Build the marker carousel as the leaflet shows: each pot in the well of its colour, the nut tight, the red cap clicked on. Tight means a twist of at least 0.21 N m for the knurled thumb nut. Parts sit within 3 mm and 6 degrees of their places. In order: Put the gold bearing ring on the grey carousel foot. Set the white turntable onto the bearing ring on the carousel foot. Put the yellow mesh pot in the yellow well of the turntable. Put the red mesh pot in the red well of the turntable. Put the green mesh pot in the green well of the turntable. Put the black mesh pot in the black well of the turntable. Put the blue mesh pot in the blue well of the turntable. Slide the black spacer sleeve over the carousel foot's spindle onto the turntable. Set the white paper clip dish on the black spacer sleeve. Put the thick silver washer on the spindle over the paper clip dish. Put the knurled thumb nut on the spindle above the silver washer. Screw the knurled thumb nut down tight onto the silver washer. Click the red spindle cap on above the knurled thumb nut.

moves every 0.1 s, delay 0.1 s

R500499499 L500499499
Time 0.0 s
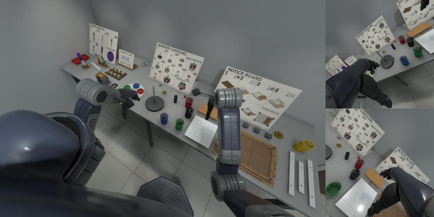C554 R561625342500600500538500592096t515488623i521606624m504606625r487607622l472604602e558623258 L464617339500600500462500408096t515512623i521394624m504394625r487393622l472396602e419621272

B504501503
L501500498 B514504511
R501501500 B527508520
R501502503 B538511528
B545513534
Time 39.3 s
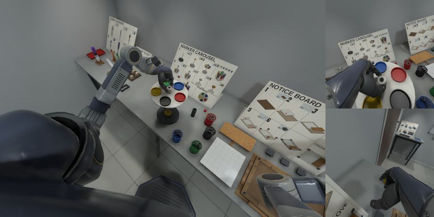C554 R701637263524591534581500442044t515506625i515587626m506544574r490540566l479539560e592615253 L509607362532591472432500426011t515473624i515438626m507455563r490458556l478459551e429605313

hold
hold
L500504500499500500500
L500510500498500500500
L500514500498500500500
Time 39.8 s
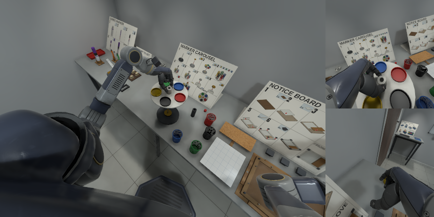C554 R701637263524591534581500442044t515506625i515587626m506544574r490540566l479539560e592615253 L509609362531590471432500426011t515473624i515438626m507455563r490458556l478459551e429605313

L500514499
L499516499
L499518499
L499516499
L499512499
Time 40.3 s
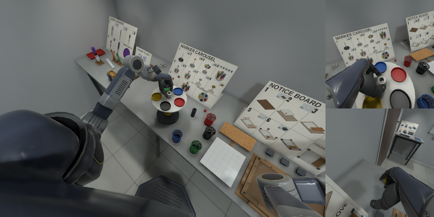C554 R701637263524591534581500442044t515506625i515587626m506544574r490540566l479539560e592615253 L510618362531590469432498426011t515473624i515438626m507455563r490458556l478459551e430610309

L499508499
L499506499
hold
hold
hold
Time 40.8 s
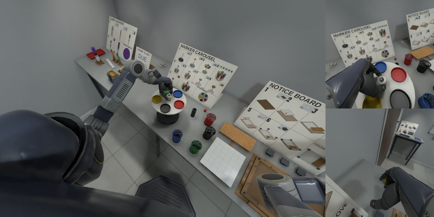C554 R701637263524591534581500442044t515506625i515587626m506544574r490540566l479539560e592615253 L510622362531590469432499426011t515473624i515438626m507455563r490458556l478459551e430612306

L499510499
L499523499e501508490
L499533499500500499500e502511486
L499537500e504512485
L500540499e506512485
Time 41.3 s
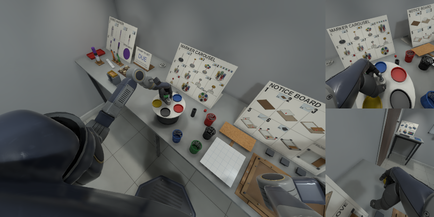C554 R701637263524591534581500442044t515506625i515587626m506544574r490540566l479539560e592615253 L510633362532590469432499426011t515473624i515438626m507455563r490458556l478459551e431615302

L500539499e506511486
L499535499e505509489
L499529499e505506492
L499518499e503503496
L500507499t506467487i505529487r500499500
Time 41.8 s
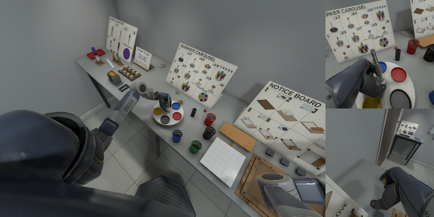C554 R701637263524591534581500442044t515506625i515587626m506544574r490540566l479539560e592615253 L510652362532590469432499426011t515473624i515438626m507455563r490458556l478459551e434621295

L499501499
L499500499
hold
Li504530486
R500499498t500502500i500499500 Lt504475491i502523490
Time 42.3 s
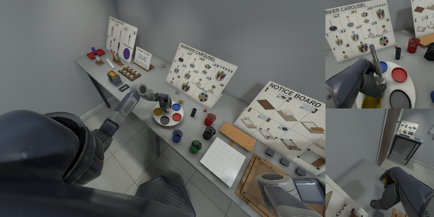C554 R701637263524591534581500442044t515506625i515587626m506544574r490540566l479539560e592615253 L509654362532590470432499426010t516472624i517438626m506455563r490457556l478459551e434621295

R506498490499497501500t500505500i500494500r500500499 L500499499t501491498i501508498
R513497480497494502500t500501500i500499500r499500500 Lt500501500i501499500
R520495470495491503500t500507500i501493500m500500499r500500499 L500498499t500502500i501498500
R524495464494489503500t500499500i500502500m500500501r500500501 L500497499t500503500i501497500
R527496461494488503500 L500497499t500503500i501497500
